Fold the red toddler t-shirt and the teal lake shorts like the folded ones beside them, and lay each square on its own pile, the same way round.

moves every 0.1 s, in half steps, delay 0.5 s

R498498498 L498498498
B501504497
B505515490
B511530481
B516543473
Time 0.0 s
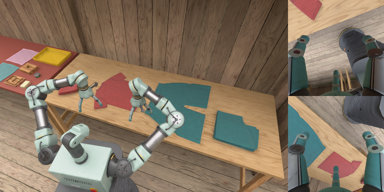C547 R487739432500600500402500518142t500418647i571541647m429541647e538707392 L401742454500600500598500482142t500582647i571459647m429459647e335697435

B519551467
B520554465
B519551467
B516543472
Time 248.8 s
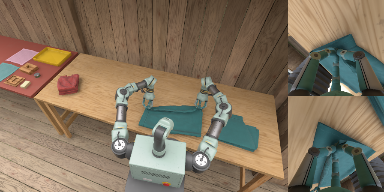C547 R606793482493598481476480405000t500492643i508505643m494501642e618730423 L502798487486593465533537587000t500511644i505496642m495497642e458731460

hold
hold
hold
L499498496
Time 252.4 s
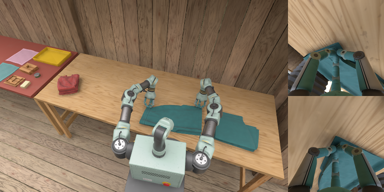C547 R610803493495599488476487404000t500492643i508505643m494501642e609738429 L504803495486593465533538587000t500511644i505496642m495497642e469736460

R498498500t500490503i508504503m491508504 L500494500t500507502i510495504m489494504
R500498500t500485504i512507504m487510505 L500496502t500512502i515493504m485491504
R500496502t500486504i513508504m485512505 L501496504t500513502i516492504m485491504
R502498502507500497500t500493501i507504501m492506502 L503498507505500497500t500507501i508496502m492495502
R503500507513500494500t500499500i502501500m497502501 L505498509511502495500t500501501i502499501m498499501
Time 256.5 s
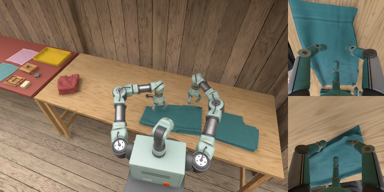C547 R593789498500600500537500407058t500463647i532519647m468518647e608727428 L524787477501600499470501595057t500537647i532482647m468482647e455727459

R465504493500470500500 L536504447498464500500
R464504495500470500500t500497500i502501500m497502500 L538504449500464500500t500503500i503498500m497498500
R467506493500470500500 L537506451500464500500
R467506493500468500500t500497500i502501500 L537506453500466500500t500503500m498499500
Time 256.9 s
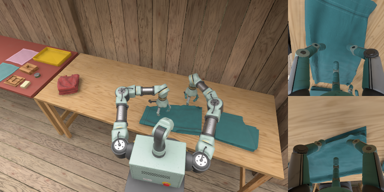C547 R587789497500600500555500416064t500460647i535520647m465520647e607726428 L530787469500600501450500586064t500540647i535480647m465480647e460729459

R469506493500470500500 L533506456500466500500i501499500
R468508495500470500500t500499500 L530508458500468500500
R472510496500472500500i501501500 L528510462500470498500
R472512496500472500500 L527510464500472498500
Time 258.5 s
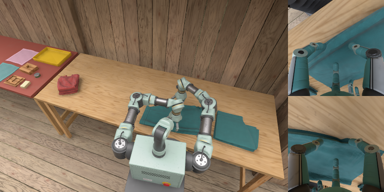C547 R568797495500600500595500470074t500455647i539523647m461522647e599730432 L551795442500600500405500530074t500546647i539478647m461478647e483742458

hold
hold
L500496500
hold
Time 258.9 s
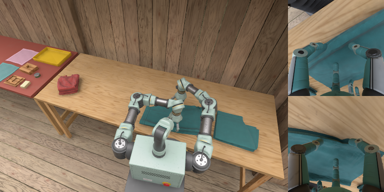C547 R568798495500600501596500471074t500455647i539523647m461522647e600730432 L551795442500600501404500530074t500546647i539478647m461478647e484742458

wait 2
R499500496 L498502498
R497504493 L498508498
R497508493 L498512498
R497510492 L498514498
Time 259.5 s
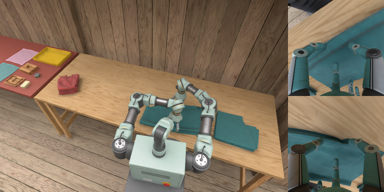C547 R568798495500600500596500471074t500455647i539523647m461522647e599730432 L551795442500600500405500530074t500546647i539478647m461478647e484742458

R497510492 L498514498
R497510492 L498516498
R497510492 L498516498
R497510492 L498516498
R497510492 L498514498500498498500
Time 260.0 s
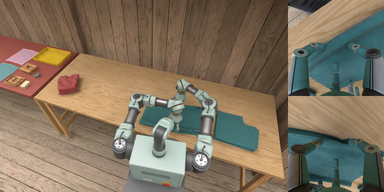C547 R567799495500600501596500471074t500455647i539523647m461522647e600730432 L552797442500600501404500530074t500546647i539478647m461478647e484743458

R497510492 L498514498
R497508492 L496514499
R497506493498500500500 L496512497
hold
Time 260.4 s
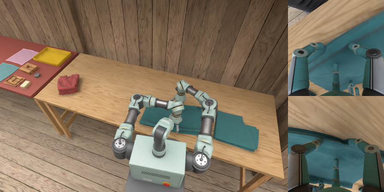C547 R567801494500600500596500471074t500455647i539523647m461522647e601731432 L551800442500600500405500530074t500546647i539478647m461478647e484745458

hold
R499498496
hold
hold
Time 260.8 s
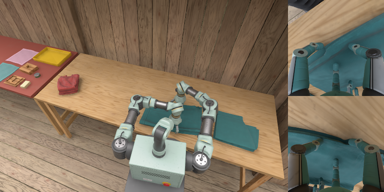C547 R567804493500600500596500471074t500455647i539523647m461522647e602733432 L551803442501600501404500529074t500546647i539478647m461478647e483748458

R498498498
R498500498 L500500500
R498504498 L500504500
R498506498 L498506498
R498506498 L498506498
R498506498 L498504498
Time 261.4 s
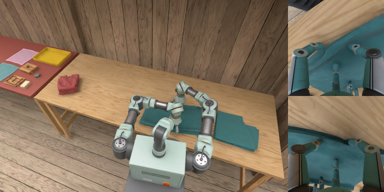C547 R567804492500600500596500471074t500455647i539523647m461522647e601733432 L551804442501600501404500529074t500546647i539478647m461478647e483749458

Rm499501500 L498506498
R498504498 L498506498
Rt500499500
R500504498m499501500 Lm500499500
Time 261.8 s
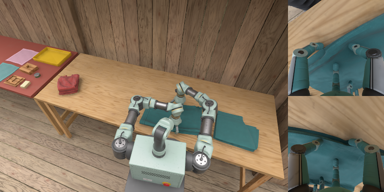C547 R567805492500600500596500471074t500455647i539523647m461522647e601734432 L551805442501600500404500529074t500546647i539478647m461478647e483749458

R500506498
hold
Ri499500500m500499500 Lt500499500i499500500
Rt500506499i492495498m507496499 Lt500493499i492505498m508505499
Rt500512498i485491497m514492497 L498506500t500487498i484509496m516509497
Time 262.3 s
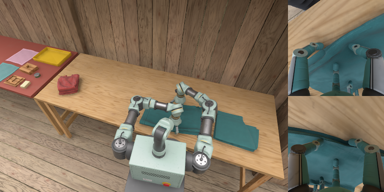C547 R566806492500600499596500471074t500455646i539523647m461523647e601734432 L551806442501600501404500529075t500546647i539478647m461478647e483750458

Rt500516497i481489495m520489495 Lt500482496i479512494m522513494
Rt500515497i484491495m520489495 L498504498t500485497m519511495
Rt500510499i491495498m511493498 Lt500491499i492505499m510506498
Rt500505501i498499501m503498501 L501502496498500500500i499501502m502501502
R501502496t500501502i502501503m498501503 Lt500498501i503499503m498498503
R503504496 L500504498t500499501m497498502
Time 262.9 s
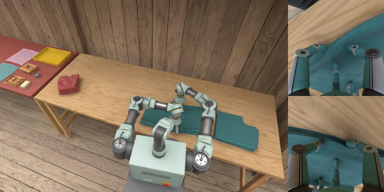C547 R566806492500600499596500471058t500462645i530517645m467519645e601734432 L551806442501600501404500529058t500539646i529483645m467481645e483750458

Ri502501502m498501502 L500504498t500499501i503498502m497498502
Rt500500501i502501502m498501502 Lm496498502
Rt500498501i504502501m495503502 Lt500502501i505497502m495497502
Rt500493501i508504501m491505502 Lt500506501i509495502m491495502
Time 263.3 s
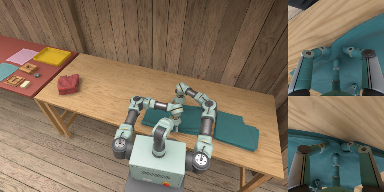C547 R566806492500600500596500471032t500472644i519511643m481511643e601735432 L551806442500600501404500529033t500529644i519489643m481489643e483750458

Rt500490501i510506501m488507502 Lt500509502i512494502m488494502
R500506498t500490502m488507502 Lt500509501i510494501m488494502
Rt500490502m488507502 Lt500510502m489494502
Rt500491502m489507502 Lt500509502m490494502
R498506498t500491501m490506501 Lt500508502m490494502
Rt500497501i499499500m496502501 Lt500504501m496497501
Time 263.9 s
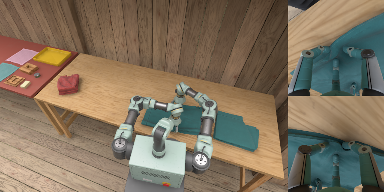C547 R566806492499600500596501471039t500471645i525514646m478513645e602735432 L551806442500600500404500529039t500530645i523486645m478487645e483750458

R499506496t500504500i494496499m505497500 L498504500t500498500i495503499m504502500
Rt500511498i488493496m513493497 Lt500493499i489507497m511506498
Rt500516496i481489493m519489494 Lt500488497i483510495m517509495
R500504498t500515496i483490494m518489494 Lt500486496i483510494m518510494
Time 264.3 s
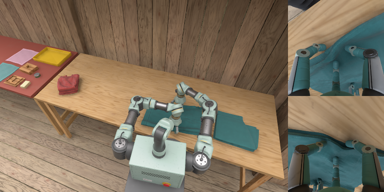C547 R567806492500600500596500471056t500464646i532519647m470517646e601735432 L552806442500600501404500529056t500536646i533481646m470483645e483750458

Rt500509498i491495497m510494497 L498504498t500488497
R502502498t500503500i499500501m502499501 Lt500494500i496502500m504503500
R500502498t500500502i503502503m499501503 L499502496t500499501i502499502m500500502
R500504498t500498502i505503504m497502503 L499504496t500501502i504498503m498499502
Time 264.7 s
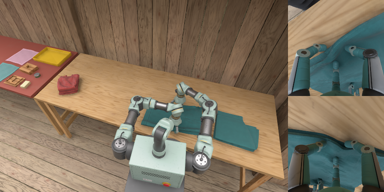C547 R566806492499600500596500471050t500466646i527516646m472517645e601735432 L551806442500600501404500529051t500534646i529483646m471483645e483750458

Rt500498502i505502503 Li504498503m498499502
Rt500498502i504502502m497502502 Lt500502502i504498502m497498502
Rm497503502 Li503498502m497498502
Rt500497502i502501501m496503502
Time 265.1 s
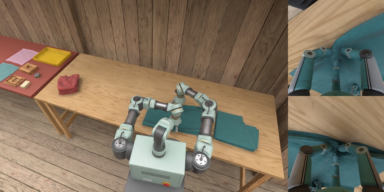C547 R566806492500600499596500471020t500478643i513508641m485508642e601735432 L551806442500600500404500529022t500522643i515491641m485491642e483750458

Rt500495502i503502501m495503502 Lt500504502i503498501m496498502
Rt500493502i505503501m492505502 L498504498t500507502i505497501m492496502
Rt500491502i507504501m491506502 Lt500509502i506497501m490495502
Rt500490502i506504501m490506502 Lt500509502i505497501m490495502
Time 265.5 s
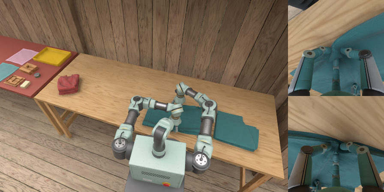C547 R566806492500600500596500471025t500478644i519511645m484509644e601735432 L551806442500600501404500529027t500522644i519489645m483490644e483750458

R500506498t500490503i506503501m491506503 Lt500509502m491495502
Rt500490503i504503501m491505503 Lt500508502m492495502
Rt500491503i502501501m491505503 L498506500t500508502m492495502
R499506496t500495502m496503502 Lt500505502m495497502
R499506496t500503500i493496498m504498500 Lt500496499i492505497m506503499
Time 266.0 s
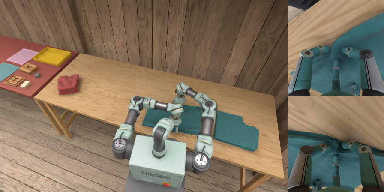C547 R567806492500600500596500471035t500475645i524514646m479512645e601735432 L551806442500600501404500529037t500526645i525486646m478488645e483750458

Rt500509497i486492495m512493496 L498504500t500488497i483510493m515509495
R498506498t500513495i482489492m516490493 Lt500482493i475514488m523513489
Rt500514495i484491492m516490492 Lt500481492i477513487m523514487
Rt500510497i489494495m512493495 L498504498t500486495i486508493m515509492
Rt500504500i497498500m507497498 Lt500495500i497501500m507503498
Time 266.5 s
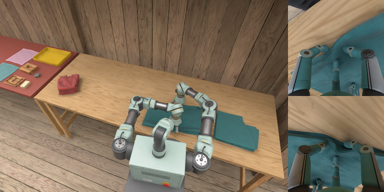C547 R567806492500600500596500471045t500471646i528516647m474515646e601735432 L551806442500600501404500529045t500530646i527484647m474485645e483750458

R502500498t500500502i503501503m503500501 Lt500499501i502498503m503501501
R502502500t500498502i505503504m501501502 L499504496t500501502i504497504m501500502
R502504500t500498502i505503504m499502502 Lt500502502i504497504m500499502
Rt500498502i504502503m499502502 Lt500502502i503498503m499499502
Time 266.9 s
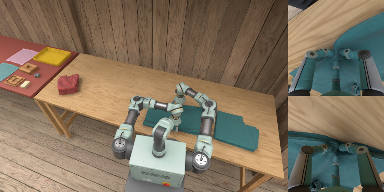C547 R566807492500600499596500471017t500482642i512507641m485507642e601735432 L551806442500600500404500529010t500516641i508496639m488494640e483750458

Rt500497502i504502502m498503502 Lt500503502i504498502m498498502
Rt500494503i505503502m495504503 Lt500506503i507497503m495496503
Rt500493503i506503502m494505503 Lt500508503i508496503m493496503
R500506498t500492503i505503502m493505503 Lt500508503i507496502m493495503
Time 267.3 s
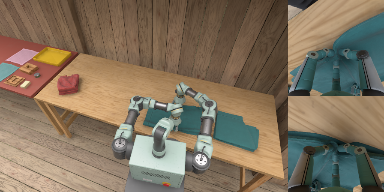C547 R566806492500600500596500471014t500483643i512507642m486506643e601735432 L551806442501600501404500529012t500516643i510494641m487493642e483750458

Rt500492503m493506503 Lt500508503i504498501m492495503
R500506498t500495502i501501500m497503502 Lt500505502i499501500m496497502
Rt500500501i496498499m502500500 Lt500500501i494504498m502501500
R498506498t500504499i491495497m507497498 L498506500t500495499i488507495m508505497
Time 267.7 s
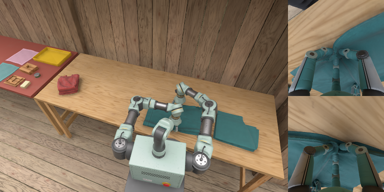C547 R566806492500600500596500471020t500482644i517510645m484508644e601735432 L551806442501600501404500529019t500517644i516491645m485492644e483750458

R498504498t500507498i488493495m510495496 Lt500492497i485508493m512507495
R500504498t500508497i488493494m511494495 L498504498t500490496i486508492m513508493
R502504498t500511495i487492492m515492492 Lt500489495i486508492m516509492
R502504498t500512494i487493492m517490490 L499504496t500487494i485508490m518510489
Rt500516492i483491489m522488486 Lt500482491i480511486m524514484
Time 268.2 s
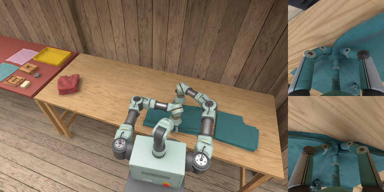C547 R567806492500600500596500471024t500481645i519511646m483509645e601735432 L551806442501600501404500529024t500520645i519489646m483490645e483750458

Rt500518490i481490487m523488484 Lt500481489i479512484m526515481
Rt500519489i480489485m525487482 L497506495t500480489i478512483m527515480
Rt500519488m526487481 Lt500480488i478513482m528515479
R502504502i480488484
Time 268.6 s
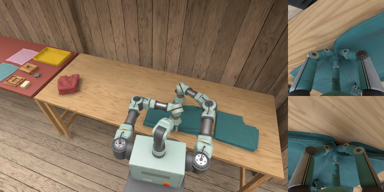C547 R566806492500600499596500471010t500486644i509504642m487507643e601735432 L551806442501600501404500529010t500515643i508496642m487493643e483750458

Rt500519488i479488484m526487480 Lt500480488
Li477513482
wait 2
Lm528516479
L499504494i477513481
hold
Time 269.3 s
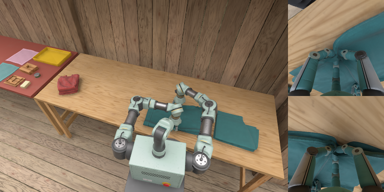C547 R566806492500600499596500471003t500489643i506503640m490504642e601735432 L551806443501600501404501529007t500513643i507496642m488494643e483750458

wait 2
R502498500 L497500493
R502494500 L497494495
R502486500 L499488496
R500478500t500520488 L499482496498502502500
R500474498 L499476496
R498472498i479488483m527487480 L499474496t500480488
R500472498504500501500m527486480 L499474496
R498472498t500520487 L499476496
R500472498m527486479 L498474498
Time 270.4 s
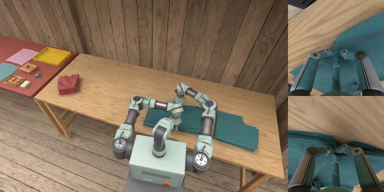C547 R566806492500600499596500471003t500489643i506503640m490504642e601734432 L551806443501600501404500529006t500513643i507496642m489494643e483750458

R498472498 L498474498
R498472498 L498474498
R498472498 L498474498
R499476496 L498478498
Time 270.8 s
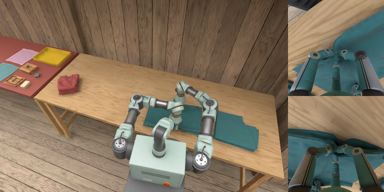C547 R566802492500600499596500471003t500489643i506504641m490504643e602731431 L552802443500600500404500529006t500512643i507497642m489495643e483747458

R499480496500500498500 L498482498
L498488498
hold
hold
